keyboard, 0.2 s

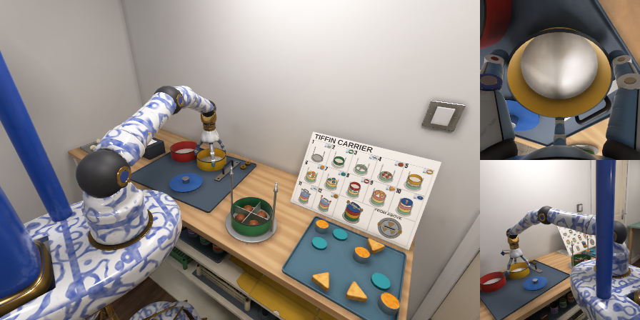R -146 595 1085, 1 100 0, 95 -1 -31, 142, tips 0 -86 145, 72 41 146, -73 42 145. Base. Camera 648, 0 50 87, 100 0 0

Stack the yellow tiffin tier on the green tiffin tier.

> x16 thumb 0 13 4 index -14 -8 4 middle 16 -9 5
